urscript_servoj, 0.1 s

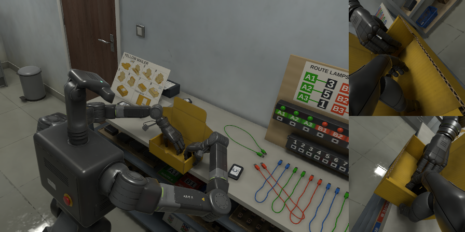R joints 62 36 -50 83 94 -79 -53, 512 -138 883, 0 6 -100, 4 100 6, 21, tips 15 30 123, 21 67 125, 4 67 125, -12 69 121, -27 65 109. L joints 74 24 -73 79 91 -60 -48, 536 3 868, 18 -3 -98, 4 100 -2, 71, tips 14 -2 124, 21 -89 125, 4 -89 125, -13 -90 122, -27 -90 109. Torso joints 262. Base. Camera -365 -675 1805, 67 51 -54, 64 -77 7
servoj([1.0788, 0.6364, -0.8801, 1.4488, 1.6376, -1.3797, -0.9179]) # right
rq_move(198) # right
set_thumb([0.015, 0.030, 0.123]) # right
set_index([0.021, 0.067, 0.125]) # right
set_middle([0.004, 0.067, 0.125]) # right
set_ring([-0.012, 0.069, 0.121]) # right
set_little([-0.027, 0.065, 0.109]) # right
servoj([1.2941, 0.4188, -1.2818, 1.3861, 1.5797, -1.0462, -0.8443]) # left
rq_move(65) # left
set_thumb([0.014, -0.002, 0.124]) # left
set_index([0.021, -0.089, 0.125]) # left
set_middle([0.004, -0.089, 0.125]) # left
set_ring([-0.013, -0.090, 0.122]) # left
set_little([-0.027, -0.090, 0.109]) # left
set_torso([0.262])
set_base([0.000, 0.000, 0.0000])

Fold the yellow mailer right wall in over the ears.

servoj([1.0731, 0.6405, -0.8783, 1.4412, 1.6409, -1.3809, -0.9304]) # right
rq_move(240) # right
set_thumb([0.016, 0.041, 0.121]) # right
set_index([0.020, 0.057, 0.123]) # right
set_middle([0.004, 0.061, 0.123]) # right
set_ring([-0.012, 0.067, 0.121]) # right
servoj([1.2706, 0.4216, -1.2759, 1.3719, 1.5947, -1.0320, -0.8789]) # left
rq_move(73) # left
set_thumb([0.015, -0.005, 0.125]) # left
set_little([-0.028, -0.091, 0.109]) # left
set_base([0.000, 0.000, -0.0003])
